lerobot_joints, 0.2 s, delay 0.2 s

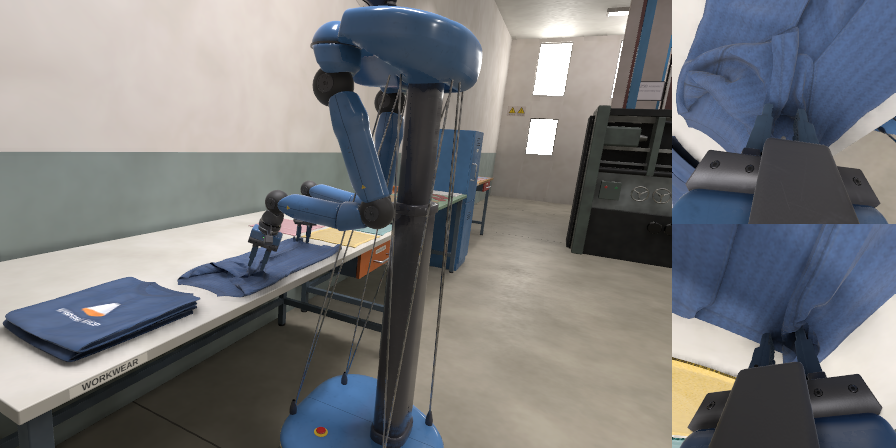R joints 2 -4 101 0 -92 -134, 433 -230 823, 9 0 -100, 74 67 7, 30. L joints 4 -31 125 2 -76 -66, 315 227 849, 32 0 -95, -84 -47 -28, 30. Torso joints 740. Base. Camera -498 1256 1266, 45 -87 -20, -88 -47 7
{"right_j1.pos": 2.5, "right_j2.pos": -3.8, "right_j3.pos": 101.4, "right_j4.pos": 0.2, "right_j5.pos": -92.3, "right_j6.pos": -134.4, "right_grip.pos": 32, "left_j1.pos": 4.2, "left_j2.pos": -31.0, "left_j3.pos": 125.3, "left_j4.pos": 1.5, "left_j5.pos": -75.6, "left_j6.pos": -66.5, "left_grip.pos": 32, "t1.pos": 740.4, "forward.pos": 0.0, "left.pos": 0.0, "turn_left.pos": 0.0}

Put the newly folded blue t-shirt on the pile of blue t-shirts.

{"right_j1.pos": 5.7, "right_j2.pos": -3.6, "right_j3.pos": 102.3, "right_j4.pos": 0.3, "right_j5.pos": -98.7, "right_j6.pos": -136.6, "right_grip.pos": 32, "left_j1.pos": 2.4, "left_j2.pos": -30.2, "left_j3.pos": 127.6, "left_j4.pos": 0.4, "left_j5.pos": -83.5, "left_j6.pos": -63.1, "left_grip.pos": 32, "t1.pos": 740.4, "forward.pos": 0.1, "left.pos": 0.0, "turn_left.pos": 0.0}
